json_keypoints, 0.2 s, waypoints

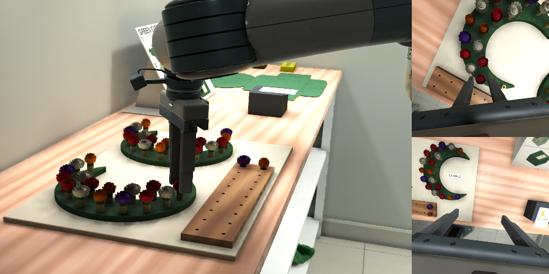R 516 -301 1103, 0 0 -100, 0 -100 0, 128. L 518 226 920, 0 0 -100, 65 -76 0, 40. Base. Camera 179 1230 1317, 27 -92 -28, -96 -29 4
{"right": {"points": [516.1, -300.5, 1223.0, 516.0, -226.6, 1102.9, 515.8, -374.6, 1103.0]}, "left": {"points": [517.4, 225.8, 1039.6, 537.3, 203.0, 919.6, 498.0, 248.4, 919.5]}, "base": [0.0, 0.0, 0.000]}

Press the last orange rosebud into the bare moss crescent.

{"right": {"points": [516.1, -300.6, 1222.8, 516.1, -226.7, 1102.7, 516.0, -374.7, 1102.9]}, "left": {"points": [498.0, 188.2, 1069.6, 517.3, 165.5, 949.6, 478.1, 211.0, 949.6]}, "base": [-0.5, 0.0, 0.000]}
